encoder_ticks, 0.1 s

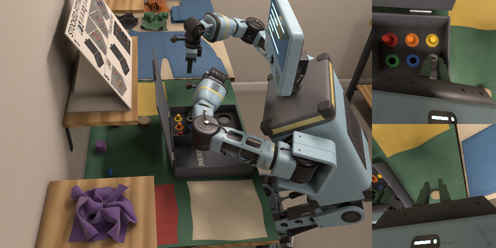R joints 143 43 -90 86 -80 100 -148, 586 -268 141, 6 1 -100, 20 -98 0, 22. L joints 131 0 -88 92 70 -96 97, 527 -72 54, 43 5 -90, 12 -99 0, 15. Torso joints 260. Base. Camera 284 1167 1126, 15 -73 -67, -97 -24 3
3679,2537,1026,3025,1140,3186,370,22,3540,2052,1052,3097,2845,955,3153,15,260,0,0,2048

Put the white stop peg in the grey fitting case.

3679,2537,1026,3025,1140,3186,370,22,3536,2052,1049,3099,2840,958,3155,9,260,0,0,2048
